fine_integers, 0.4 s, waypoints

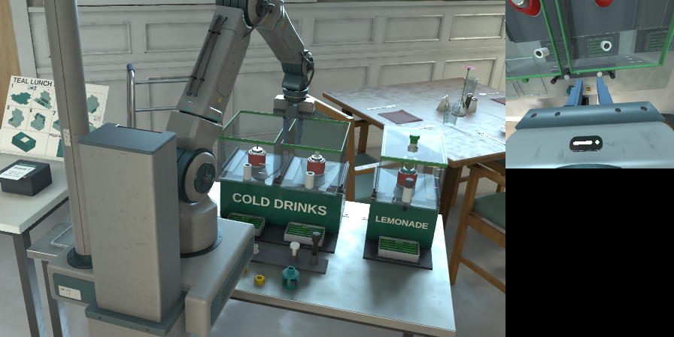R 554 -119 1054, 0 0 -100, 4 -100 0, 26. Base. Camera -857 -427 1620, 87 26 -42, 30 -95 3
55373,-11861,105389,31376,655,67,2566,0,0,0

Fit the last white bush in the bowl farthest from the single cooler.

49207,-7851,92717,31399,667,-43,2566,-1,0,1
